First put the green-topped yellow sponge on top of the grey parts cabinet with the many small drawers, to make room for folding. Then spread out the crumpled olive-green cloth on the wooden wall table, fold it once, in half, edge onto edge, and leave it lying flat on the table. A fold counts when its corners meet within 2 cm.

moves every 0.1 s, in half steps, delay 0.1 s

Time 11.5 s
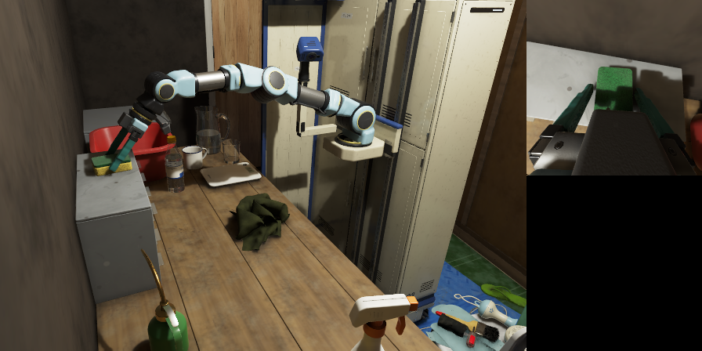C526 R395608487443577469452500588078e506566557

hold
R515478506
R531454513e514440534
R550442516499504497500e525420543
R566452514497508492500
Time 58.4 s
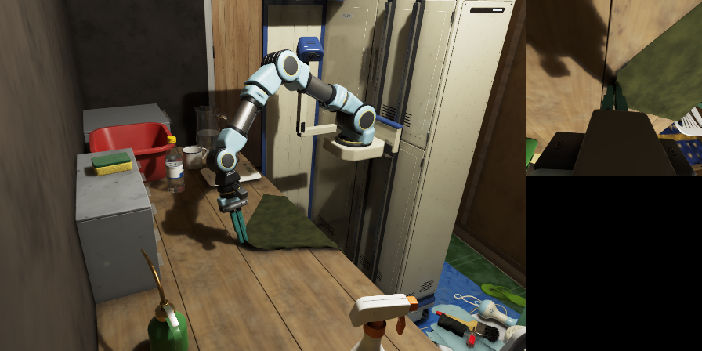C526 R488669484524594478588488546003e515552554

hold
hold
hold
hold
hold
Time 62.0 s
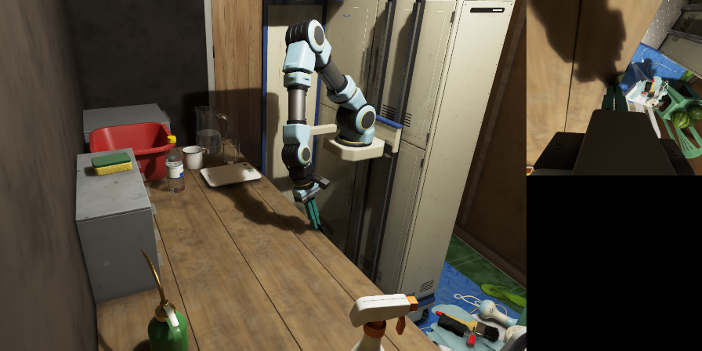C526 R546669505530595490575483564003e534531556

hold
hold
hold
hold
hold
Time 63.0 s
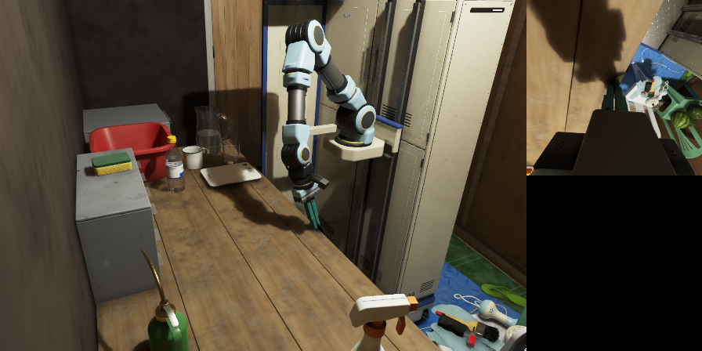C526 R546669506530595490575483564003e534531556

hold
hold
hold
hold
hold
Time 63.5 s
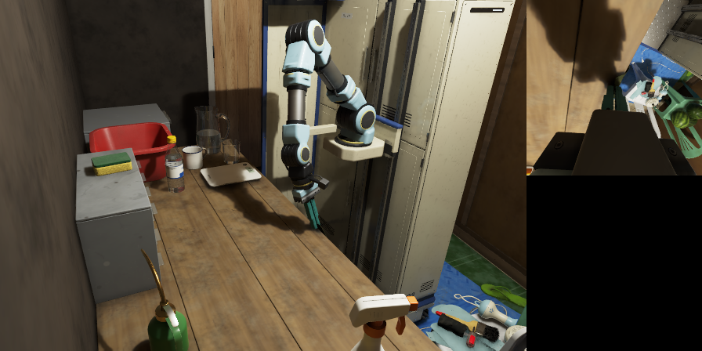C526 R546669506530595490575483564003e534531556

hold
R484500496500502500500
R469502491501504498500
R463502491502506496500
R463502491
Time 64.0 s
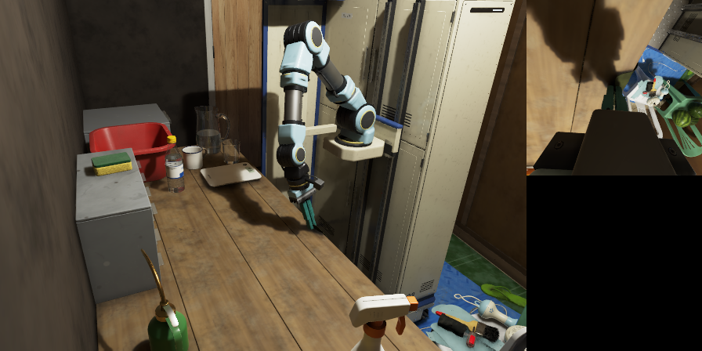C526 R541669504531595490576482563003e532532557

R463502491501504498500
R463502489501506498500
R460502486503506499500
R459502485503506499500e486516498
R455502483503508499500e483518499
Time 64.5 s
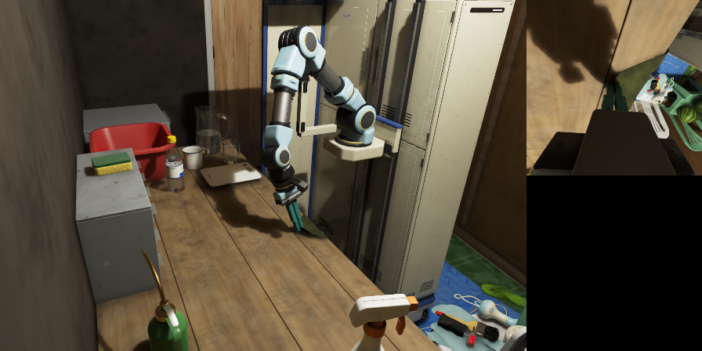C526 R531669501532594490578479558003e528535556

R449502481503510499500
R448502478503510499500
R450500479503508499500
R454500481503508499500
R461502484502508501500
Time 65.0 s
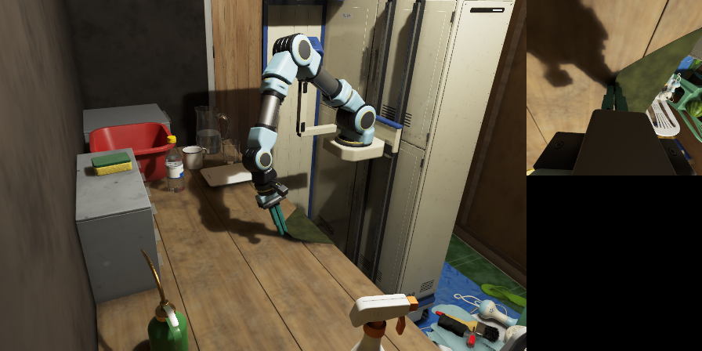C526 R517669496533594490583477551003e524541555

R479502489502504501500
R493502497
hold
hold
hold
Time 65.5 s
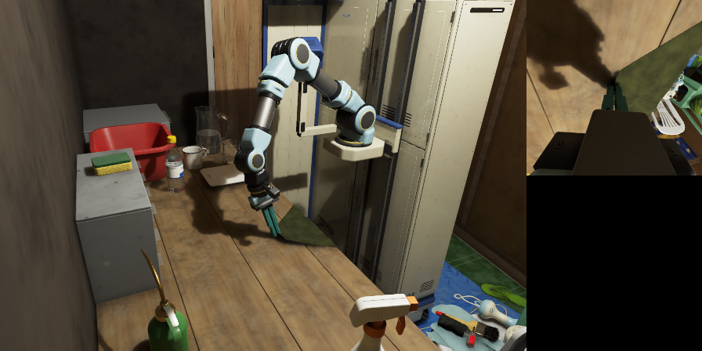C526 R513669494533594490584476549003e523543553

hold
hold
hold
hold
hold
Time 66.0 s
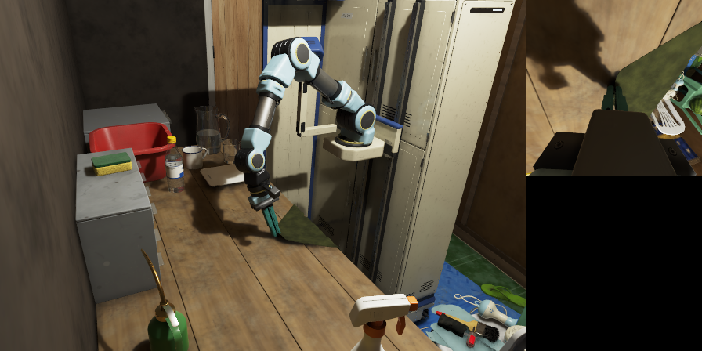C526 R513669494533594490584476549003e523543553

hold
hold
hold
hold
hold
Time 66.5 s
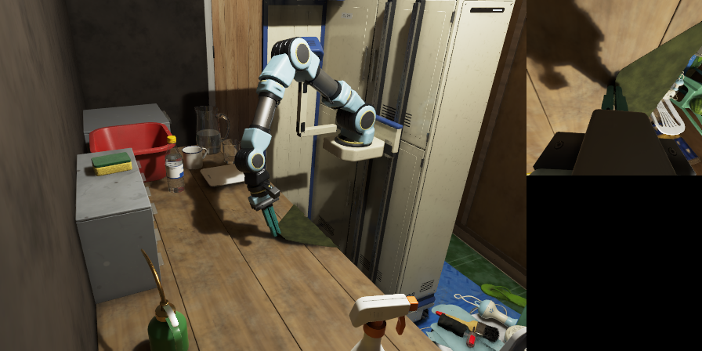C526 R513669494533594490584476549003e523543553

hold
hold
R499502497499500502500
R488502482501502509500
R476502464503506519500
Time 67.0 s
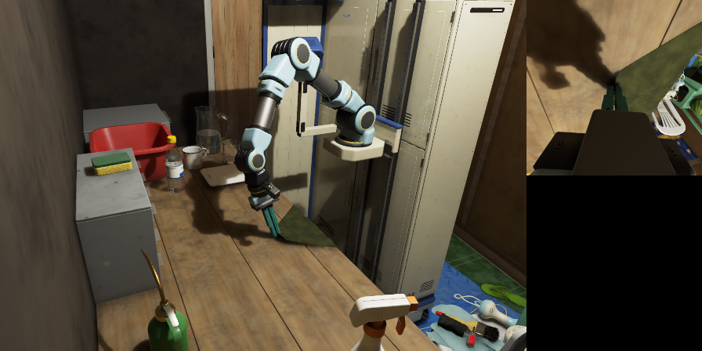C526 R513670494531594490584477549003e523543553

R465502449504508528500
R458502439503508534500
R453500435502508536500
R451500436503508534500e549512440
R450500438503508523500e528528449
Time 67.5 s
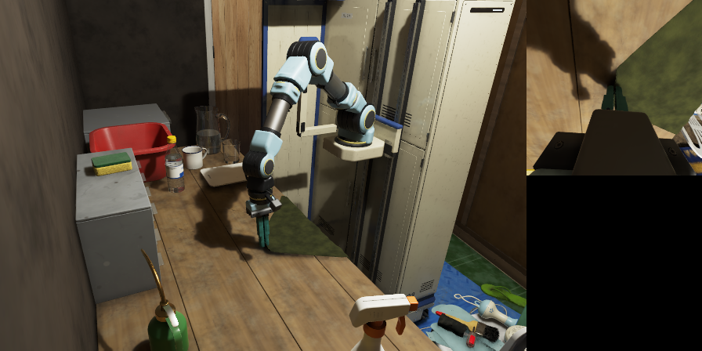C526 R502670479504600492591499542003e534543540

R449498435504506512500e505544457
R446498438505506504500
R441500443504504500500
R432500454503504499500
R423500472500506500500
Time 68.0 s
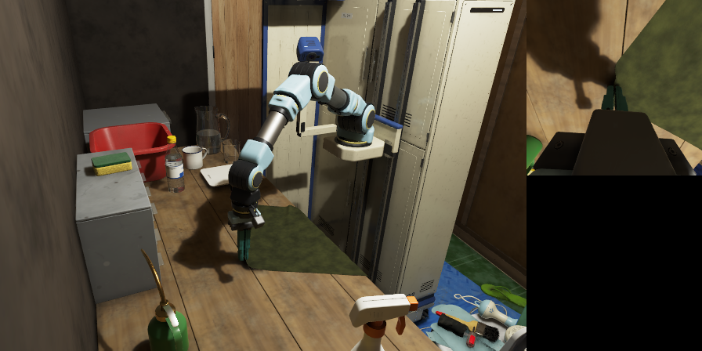C526 R487669462497600497593504537003e535557528

R417500491497506501500
R416500510496506505500
R416498525493508506500
R421500534494508504500
R427500545496508505500
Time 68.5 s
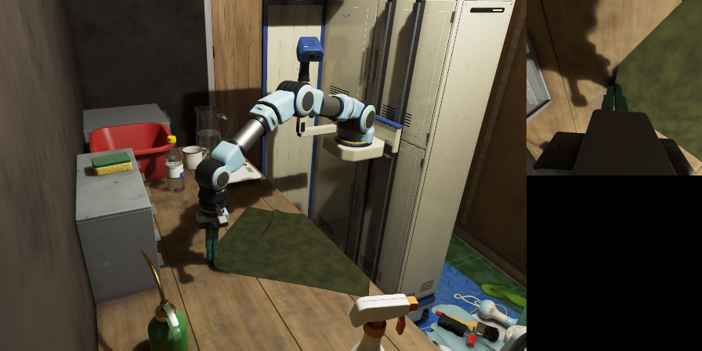C526 R464669464494600494595507531003e525570528

R435500553496508505500
R438498561496508505500e470486540
R444500567498508506500e471482542
R451500571498508506500
R452498573498508504500
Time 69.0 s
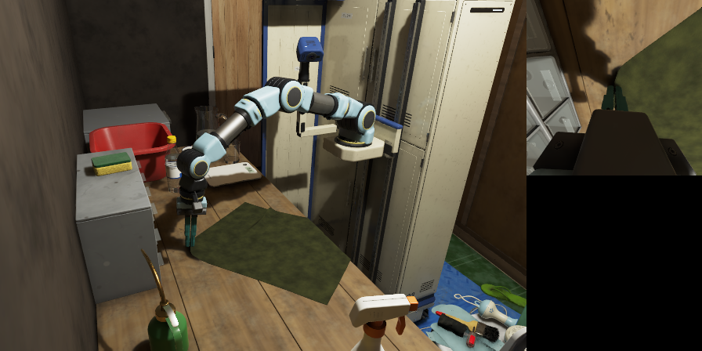C526 R447668480490599492596512524003e517570537

R453498576499508502500
R458500575499508502500
R459498578499506502500
R461498577501506503500
R461498577501506503500
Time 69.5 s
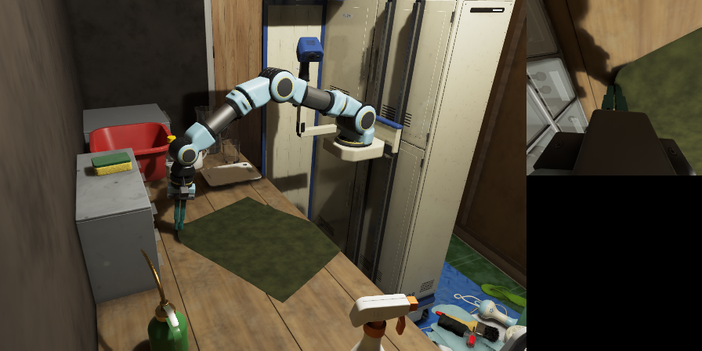C526 R435668501487599492598514517003e512565548

R464498576502506501500
R462498581502506501500
R464498576502506501500e480496544
R470498561e482498538
R479500545500502500500
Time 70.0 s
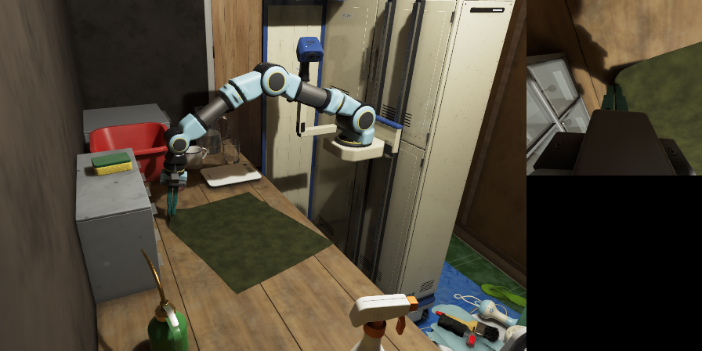C526 R425667521486599494598515512003e507562559

R490502524500502500500
R496502509
hold
hold
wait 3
R502498501500500500513
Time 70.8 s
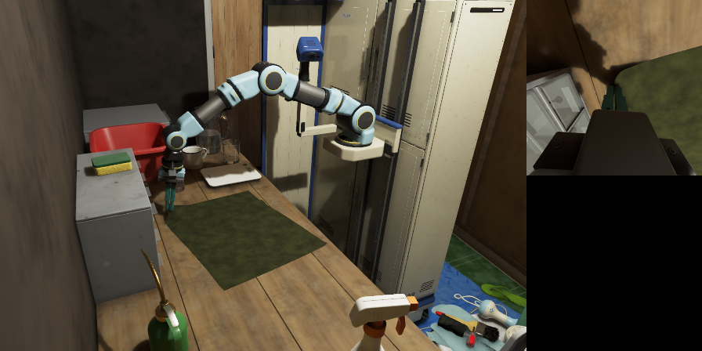C526 R423666526486599494598515511003e505562562

R502494501500500500523
R502492501
R502486501
R504466502
R509446504500498500516
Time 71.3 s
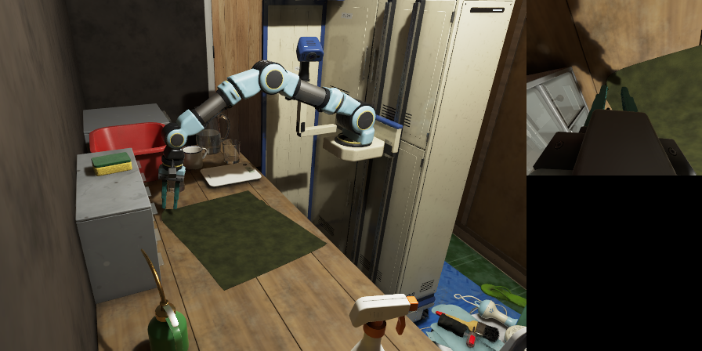C526 R423664526486599494598515511026e506561563

R524444515500492500500
R537452524503484499500
R550472532503474497500
R559494535503468497500
R561502541503466497500
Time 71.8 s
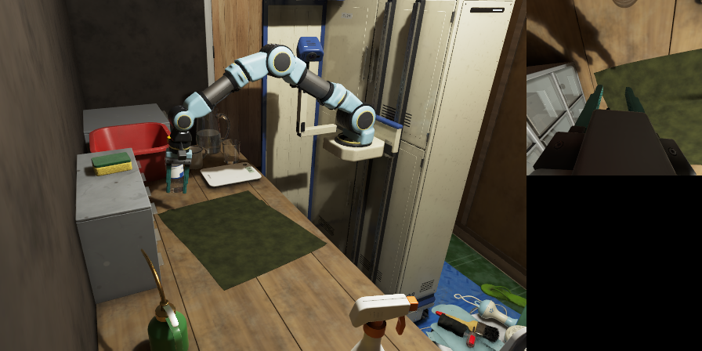C526 R431652530487599494596514523042e512547567

R562504539504466495500
R563506541506466496500e521462539
R565506540506464496500
R563504541503464497500
R562504539503466497500
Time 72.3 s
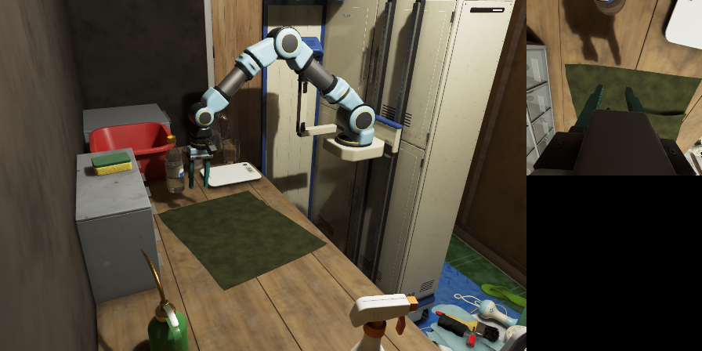C526 R448652541491599494584510553042e519536577

R563504541504466495500
R564506540504466495500
R563506541506466496500
R562504539505466498500
R563504541504464495500
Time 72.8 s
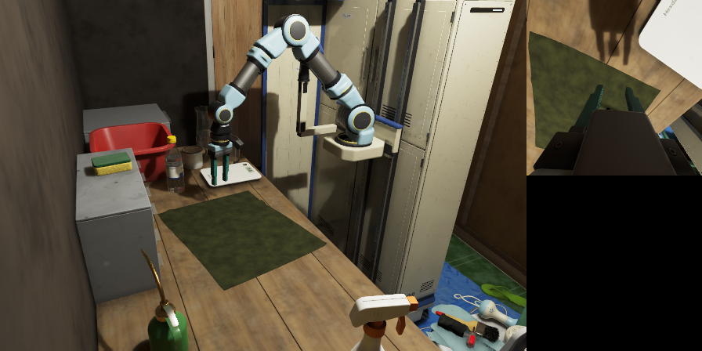C526 R465653552496600496563506578042e526527585

R563506541504464495500e523478533
R562506539504466495500e524480530
R556504537503470497500e525480523
R544504529503476497500e520484515
R532504522503482499500e515488511
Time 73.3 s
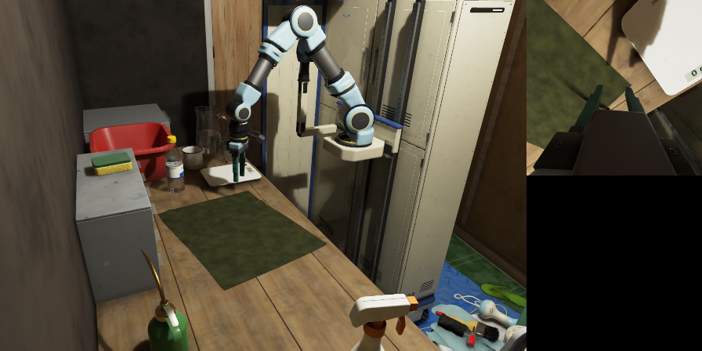C526 R482654562499600499535502594042e533521592

R517504511
R505502504501498498500
R500500500
hold
hold
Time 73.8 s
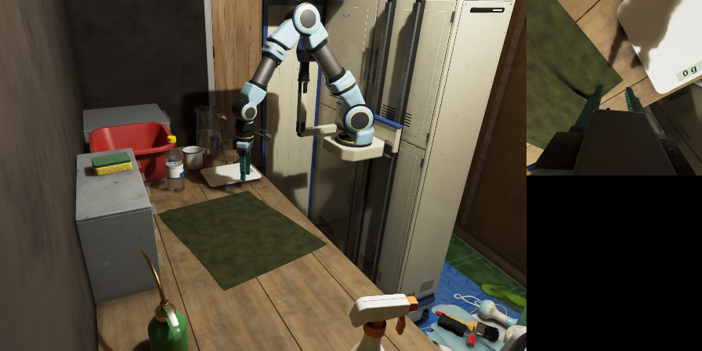C526 R486654565500600500527500596042e534520594

hold
R498524504
R500544506
R501552509
R500550506
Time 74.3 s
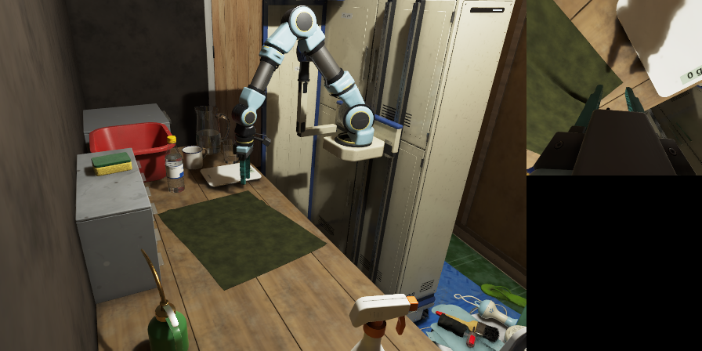C526 R486660566500600500527500596042e531522593

R498546504
R499542502
R499536502
R500532500499500502489
R503518499
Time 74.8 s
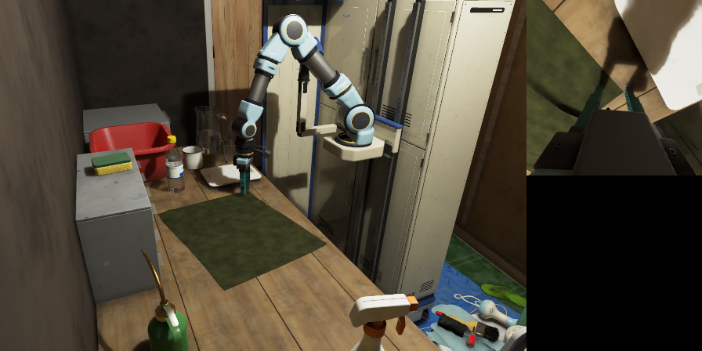C526 R486671567500600500527500596042e524528590

R504512500502500501490
R506510502503500499490
R507510503503500499490
R507510503503500499490
R507510503502500496490
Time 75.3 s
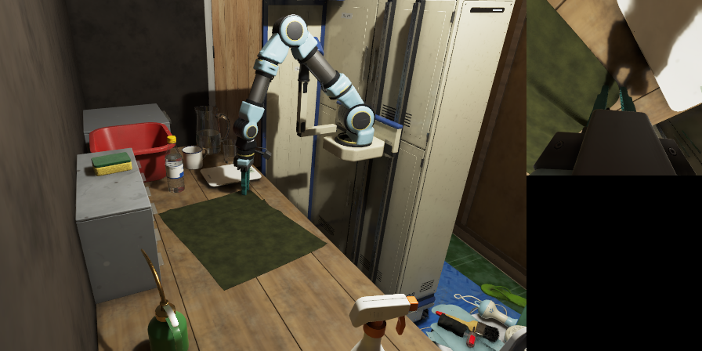C526 R486671566499600499527501596017e524528589

R507510503502500496493
R508508501503500499494
R510494498
R509478493
R505468493500500500495e521480513
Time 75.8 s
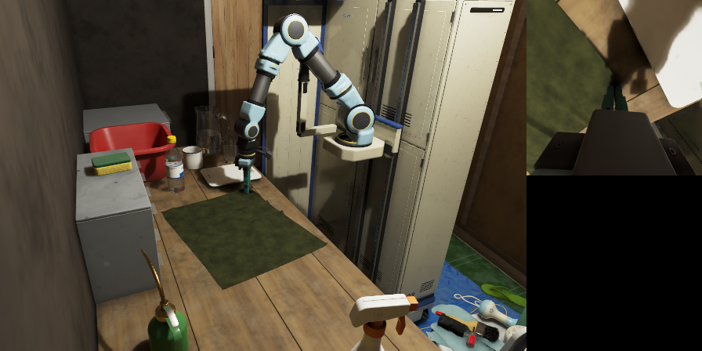C526 R488670566500600500527500596003e525528588

R502472494
R502484496
hold
hold
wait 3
R512478486502492501500
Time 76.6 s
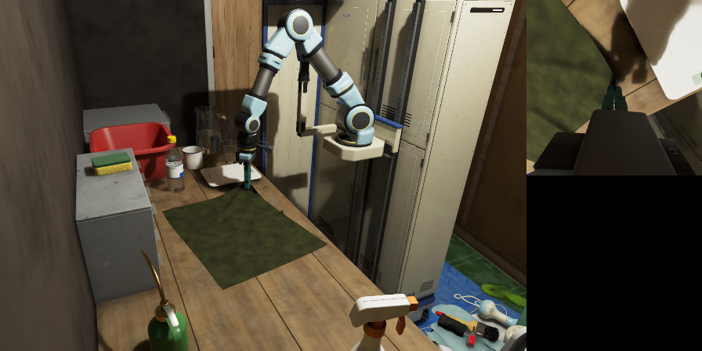C526 R488665565500600500527500596002e528524590

R523452471504484500500
R530432459508478501500
R533424453507476503500
R536420450507474503500
R539422449510474502500
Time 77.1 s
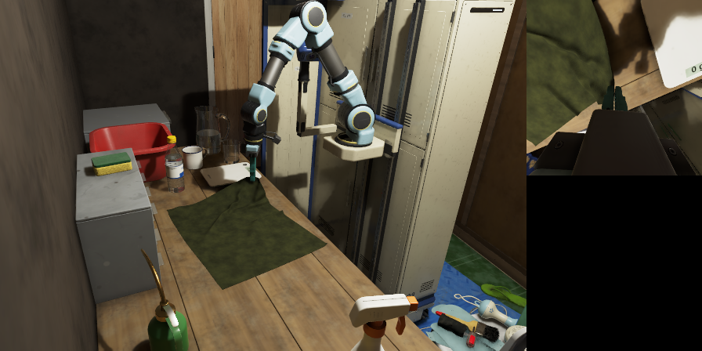C526 R494651556497600504512496599002e540516587

R541430443510472502500
R543436438510468502500
R547440433510466502500e543486490
R551448430511464505500e535490489
R548460431511466505500
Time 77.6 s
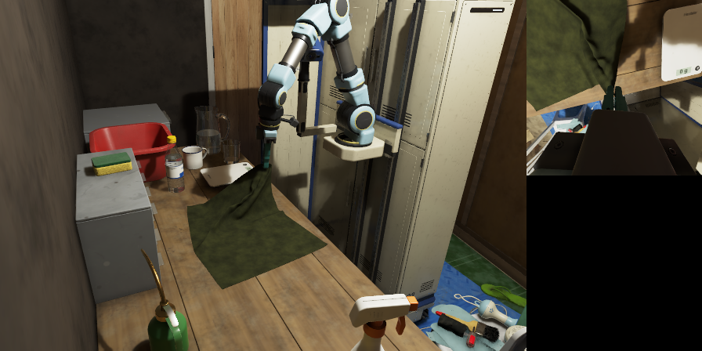C526 R506631540492599512484487598002e556510583

R549472429511466505500
R547502435510466502500
R544530436510468502500
R540552441509472504500
R536560446507474503500
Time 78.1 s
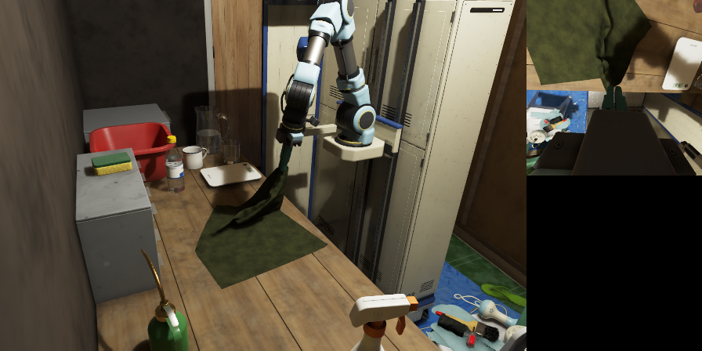C526 R519628521484597519455476586002e558511575

R534564449507474503500
R536564450507474503500
R537564448507474503500
R536564446507474503500e481544431
R536564446507472503500
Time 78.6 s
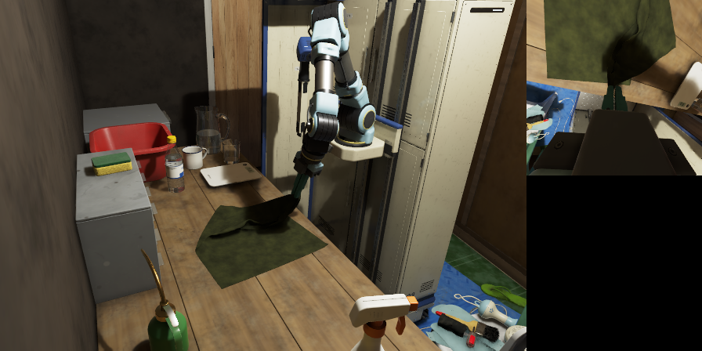C526 R529644507476595521437468570002e551520556

R533560451507474503500
R530552459506478502500
R521538470504484502500
R511520483
hold
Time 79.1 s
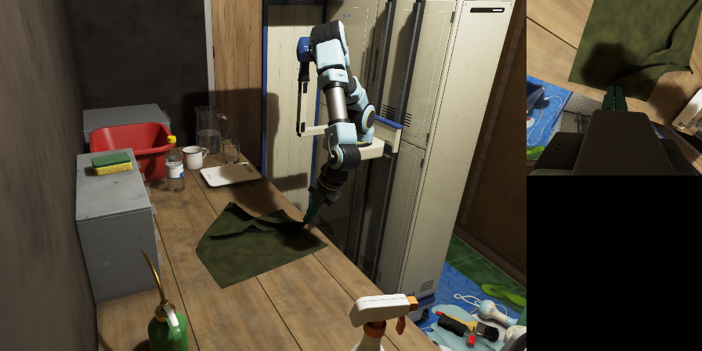C526 R537659495469593521424463553002e550532540

R500502500
hold
hold
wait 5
R508508492506500507500
R514514482509500515500
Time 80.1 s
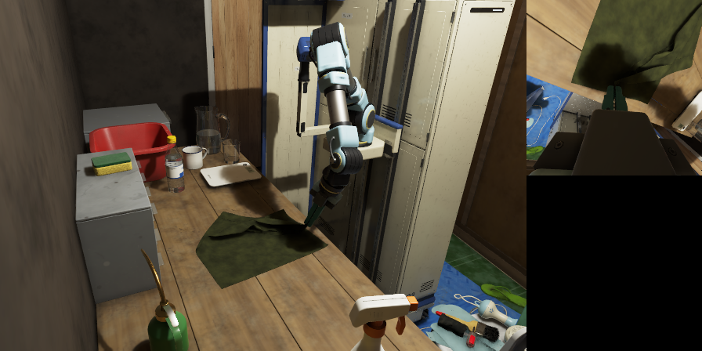C526 R537659494469593521424463553002e550532539

R522518474511498520500
R522520472513498521500
R523522471515500521500e532550440
R521520472513500521500
R517514479510500517500
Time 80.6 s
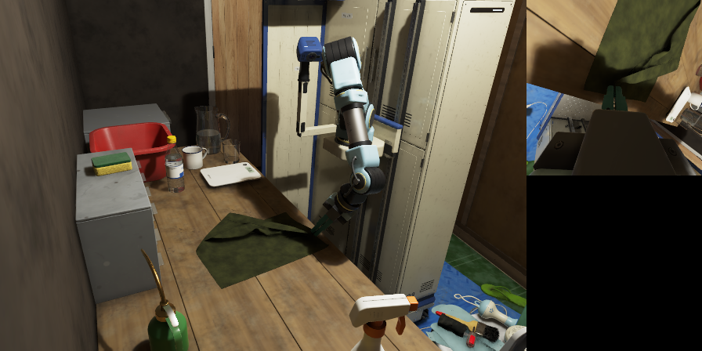C526 R542664488455583531431445547002e558542524

R514510486508500512500
R506508492
R502504496501500503500
hold
hold
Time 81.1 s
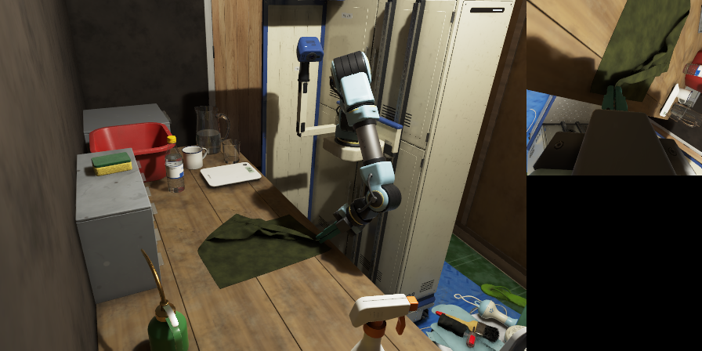C526 R545666484447577536437436544002e563549517

hold
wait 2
R502500501500500500514
R503496499500500500524
R503494497
R506488496
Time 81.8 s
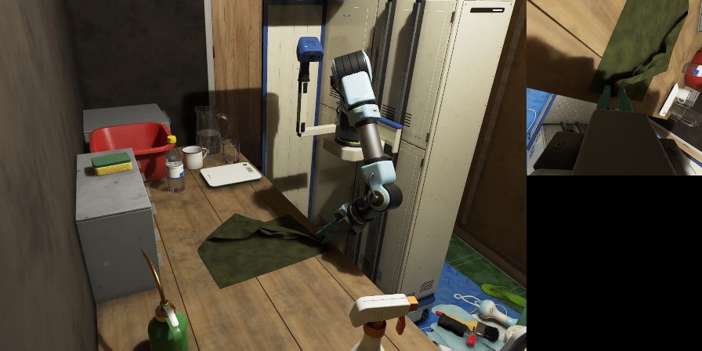C526 R546666484447577536437436544018e563549517

R516472492
R521456487501500498516
R498454499495506496500
R467462517489512491500
R440478534484514487500e449454559
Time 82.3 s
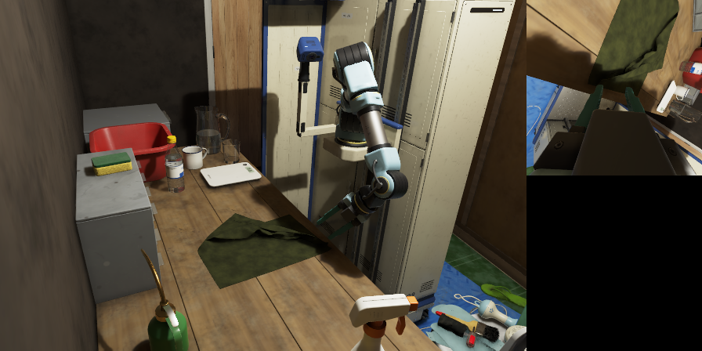C526 R546656483450579536437438547042e564544521

R425496544482516486500e439460563
R416504550483518484500
R414504551483518484500
R415502549482518486500
R416502550482516486500
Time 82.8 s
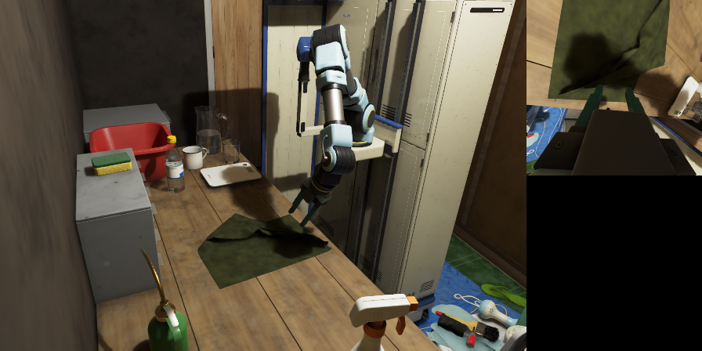C526 R526654495466590528439456566042e550533537

R417502548483516484500e445486568
R417502548485518485500e445492568
R415502547484518487500e448496567
R415502547482516486500
R418502546483516484500
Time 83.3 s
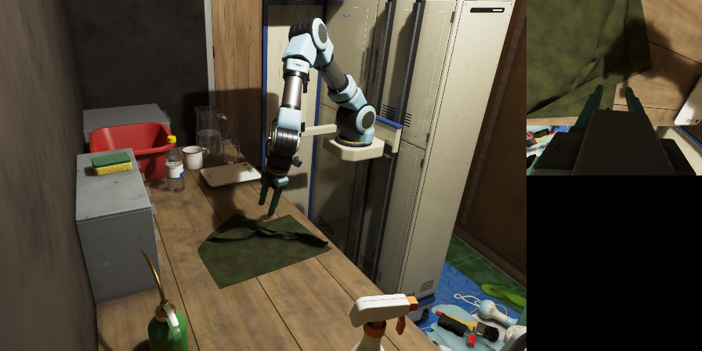C526 R503654508483597517446476581042e536530556

R417502548483518484500
R421502543482516486500
R427500541484516487500
R440500534487512490500e462518555
R458502523492508494500
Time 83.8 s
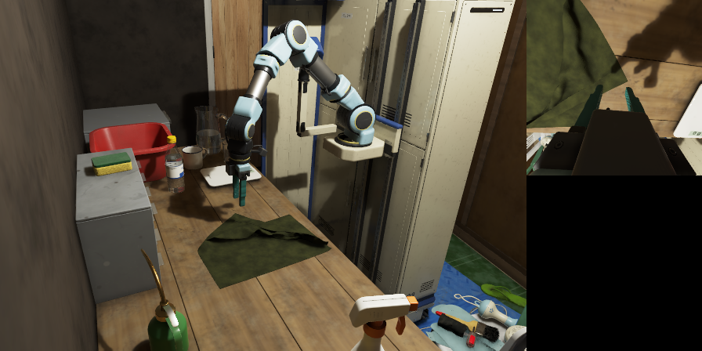C526 R481654520498600503458496591042e523533574

R478502512
R494502504498502499500
hold
hold
hold
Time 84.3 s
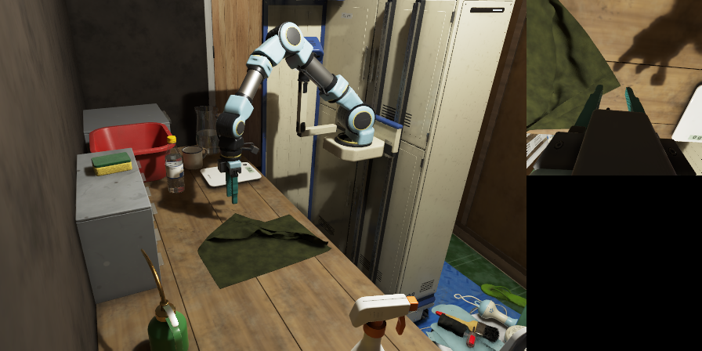C526 R477654522500600500460500592042e519535579

hold
R503502499
hold
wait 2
R506518502500508500500
R510536506500518500500
